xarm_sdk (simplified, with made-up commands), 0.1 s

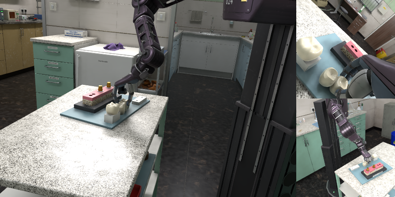R 368 -231 42, -1 0 -100, 85 -53 -1, 25, tips 13 19 105, 20 56 105, 5 56 105, -8 34 55, -18 33 50. Base. Camera 576 609 360, -32 -89 -32, -95 31 8
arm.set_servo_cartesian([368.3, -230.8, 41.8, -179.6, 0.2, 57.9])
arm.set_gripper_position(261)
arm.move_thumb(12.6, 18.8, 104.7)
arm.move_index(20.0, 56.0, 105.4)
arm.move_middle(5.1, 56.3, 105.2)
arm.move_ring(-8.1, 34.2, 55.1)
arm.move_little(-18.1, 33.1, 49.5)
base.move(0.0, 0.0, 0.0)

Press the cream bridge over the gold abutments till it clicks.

arm.set_servo_cartesian([368.4, -230.8, 41.5, -179.7, 0.2, 57.9])
arm.set_gripper_position(92)
arm.move_thumb(14.6, 41.8, 97.7)
arm.move_index(19.0, 45.9, 102.4)
arm.move_middle(5.1, 48.0, 101.6)
arm.move_ring(-8.1, 34.2, 52.1)
arm.move_little(-17.2, 33.1, 47.9)
base.move(-0.1, -0.1, 0.0)
